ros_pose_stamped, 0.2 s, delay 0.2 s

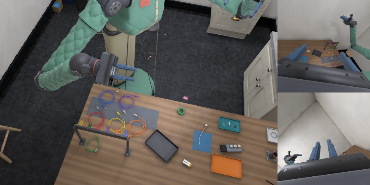R 575 -516 732, 86 45 23, 51 -73 -45, 24. L 618 55 735, 19 -89 -41, -97 -23 4, 110. Camera 892 -812 1358, -34 37 -87, 67 74 4
right_pose: {position: {x: 0.5754, y: -0.5160, z: 0.7320}, orientation: {x: -0.619, y: 0.000, z: -0.695, w: 0.364}}
right_gripper: {position: 0.0239}
left_pose: {position: {x: 0.6178, y: 0.0554, z: 0.7349}, orientation: {x: 0.664, y: -0.512, z: 0.416, w: 0.351}}
left_gripper: {position: 0.1100}

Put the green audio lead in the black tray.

right_pose: {position: {x: 0.5707, y: -0.5311, z: 0.7131}, orientation: {x: -0.516, y: 0.049, z: -0.720, w: 0.461}}
left_pose: {position: {x: 0.6179, y: 0.0555, z: 0.7349}, orientation: {x: 0.663, y: -0.512, z: 0.417, w: 0.352}}
